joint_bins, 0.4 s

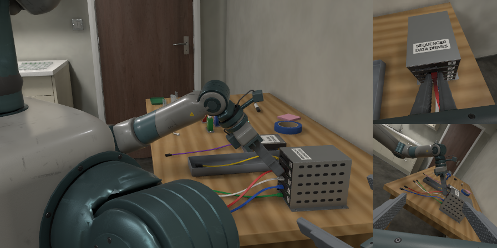R joints -10 44 45 140 -70 69 -44, 412 -307 200, 57 79 -20, 80 -49 35, 128. L joints 67 16 -57 100 -126 81 22, 704 -66 91, 44 -46 -77, -73 -69 0, 13. Torso joints 577. Camera -130 -436 496, 74 60 -30, 62 -78 -2

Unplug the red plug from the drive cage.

128 128 128 127 128 128 127 255 139 133 136 143 143 144 137 0 128
